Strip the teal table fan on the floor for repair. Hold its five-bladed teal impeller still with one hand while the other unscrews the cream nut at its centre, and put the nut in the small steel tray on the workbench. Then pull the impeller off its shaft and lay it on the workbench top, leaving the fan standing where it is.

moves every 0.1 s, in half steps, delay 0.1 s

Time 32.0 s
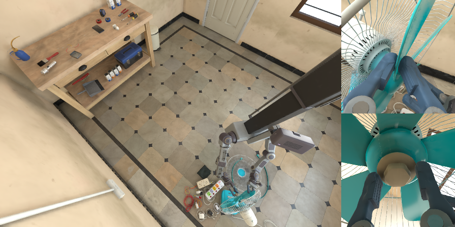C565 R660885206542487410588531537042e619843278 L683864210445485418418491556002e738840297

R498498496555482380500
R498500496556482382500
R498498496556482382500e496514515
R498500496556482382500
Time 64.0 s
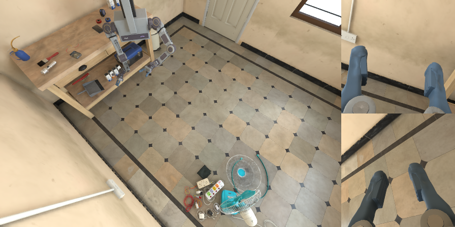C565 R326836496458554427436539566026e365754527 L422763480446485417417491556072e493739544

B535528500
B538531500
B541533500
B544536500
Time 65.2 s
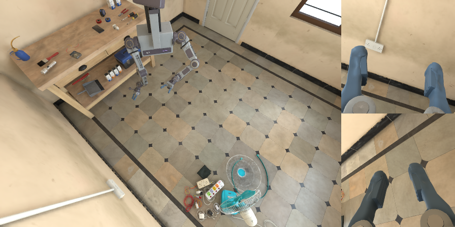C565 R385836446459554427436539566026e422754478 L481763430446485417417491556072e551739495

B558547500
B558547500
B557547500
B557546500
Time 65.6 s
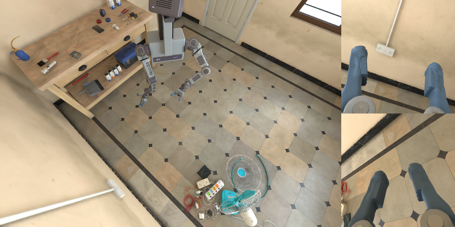C565 R410836425459554427436539566026e447754457 L506763409446485417417491556072e576739474

B556545500
B555544500
B553543500
B551542501
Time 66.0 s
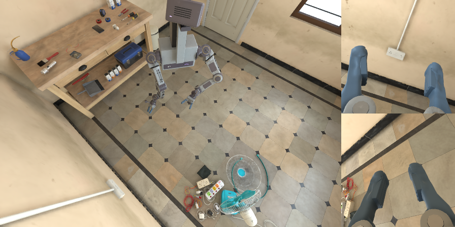C565 R434836405459554427436539566026e471754437 L530763388446485417417491556072e600739454

B549540501
B547538500
B545536500
B542534500
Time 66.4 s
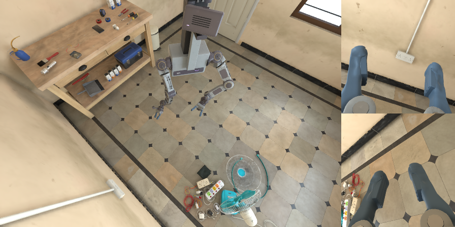C565 R453836389459554427435539565026e492754419 L549763373446485417417491556072e621739436

B538531500
B535528500
B532526500
B528523500
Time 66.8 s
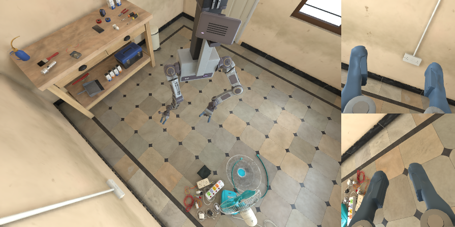C565 R470836375459554427435539565026e509754405 L565763359446485417417491556072e638739422

B524519500
B520516500
B516513500
B512510500
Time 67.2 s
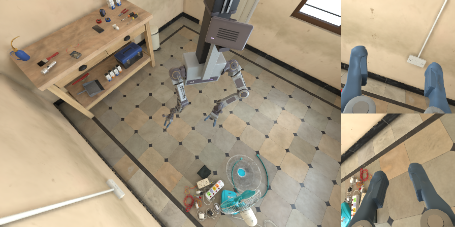C565 R481836365459554427435539566026e520754396 L577763349446485417417491556072e648739413

B508506500
hold
B502502500
B505504500
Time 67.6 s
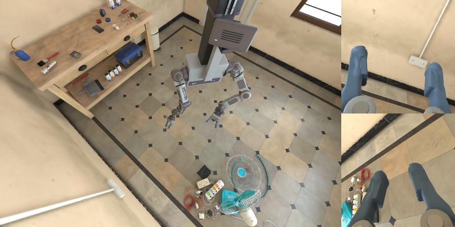C565 R484836363459554427435539566026e523754393 L580763347446485417417491556072e652739410

B509508500
B514511500
B518515500
B522518500
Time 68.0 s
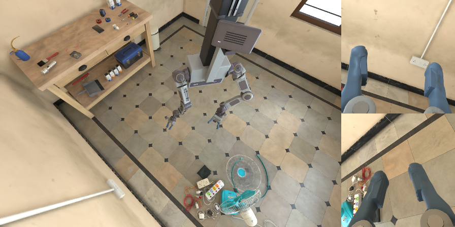C565 R488836360459554427435539565026e527754390 L584763343446485417417491556072e656739407

B526521500
B530524500
B534528500
B537530500
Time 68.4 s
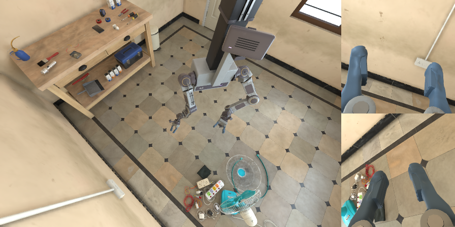C565 R498836352459554427435539565026e538754381 L594763335446485417417491556072e666739398

B540533499
B543535499
B546537500
B548539500
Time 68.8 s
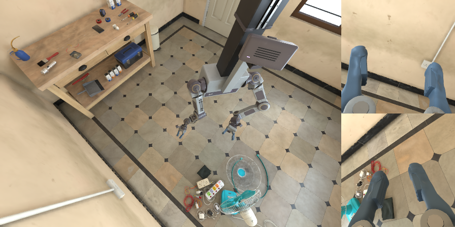C565 R517836335458554427436539566026e555754367 L613763319446485417417491556072e683739383

B550541500
B553543500
B555544500
B556545499
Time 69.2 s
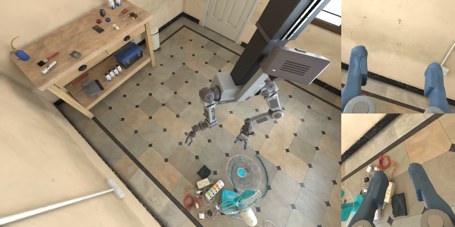C565 R539836317459554427436539566026e576754349 L635763300446485417417491556072e705739365

B556546499
B557547500
B558547500
B558547500
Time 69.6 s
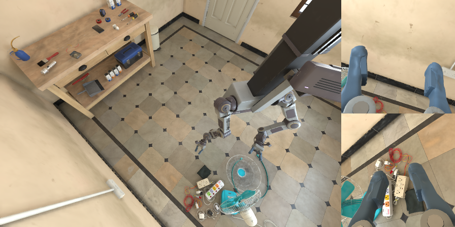C565 R564836297458554427436539566026e600754329 L659763280446485417417491556072e729739345

B558547499
B557546499
B556545500
B555545500
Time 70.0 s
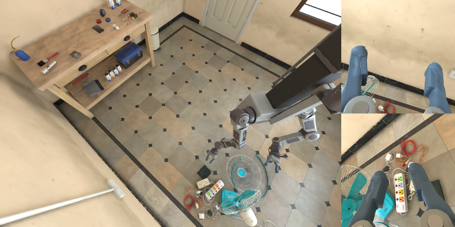C565 R588836276458554427436539566026e625754308 L684763259446485418418491556072e754739324

B554544500
B552542500
B550540500
B547539499
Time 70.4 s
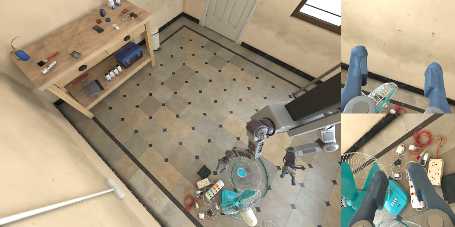C565 R611836256458554427436539566026e648754288 L707763239446485417418491556072e777739304

B545537499
B542534500
B539532500
B536529500
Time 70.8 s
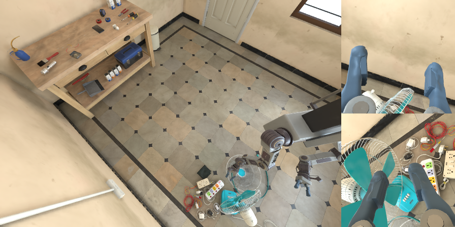C565 R630836240458554427436539566026e667754272 L726763223446485418418491556072e796739288

B532526500
B528523500
B525520500
B521517500
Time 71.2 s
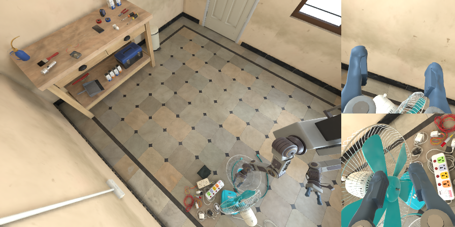C565 R643836229458554427436539566026e681754260 L739763212445485418418491556072e810739276

B516513500
B512510499
B508507500
B504503500
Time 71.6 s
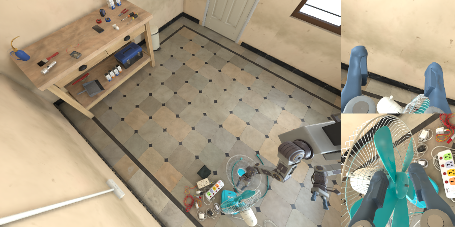C565 R649836224458554427436539566026e689754254 L745763207445485418418491556072e818739269

hold
hold
hold
hold
